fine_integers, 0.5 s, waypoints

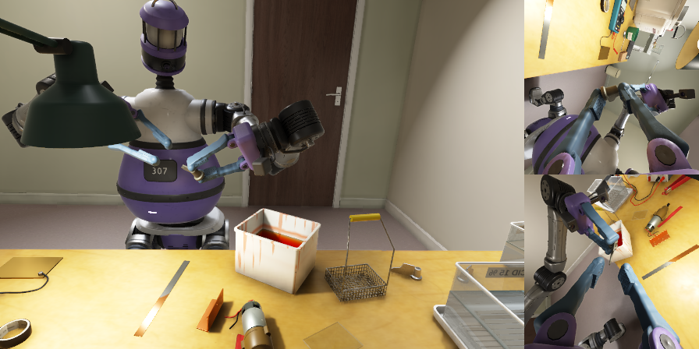R 621 134 242, 16 85 -50, 49 -51 -71, 24. L 646 216 214, 3 -90 -43, 52 -35 78, 22. Camera 1204 307 386, -95 5 -31, 4 100 4
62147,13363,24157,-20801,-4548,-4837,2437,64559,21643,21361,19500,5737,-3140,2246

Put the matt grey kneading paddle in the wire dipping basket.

62939,18010,21382,-20729,-4592,-4873,1837,64579,21664,21341,19500,5773,-3137,0
